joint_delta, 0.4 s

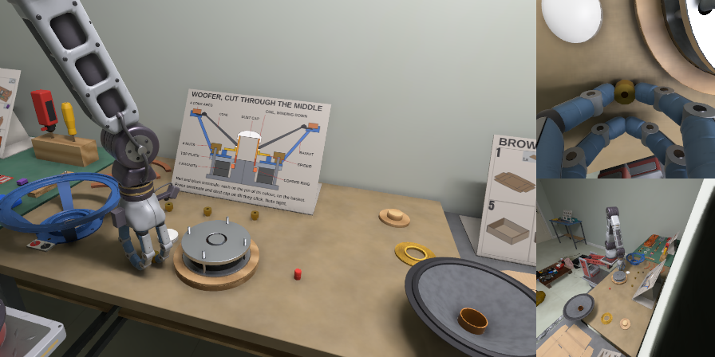R joints 32 15 144 0 21 78, 578 -170 22, 0 0 -100, -35 -94 0, 15, tips 18 -16 146, 18 15 146, -18 5 146, -18 -6 146. Torso joints 330. Base. Camera 108 -533 488, 87 21 -45, 26 -96 5

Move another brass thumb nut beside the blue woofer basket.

R500479496500526500485t500512495i500483493m500485492r500514493 B500500500
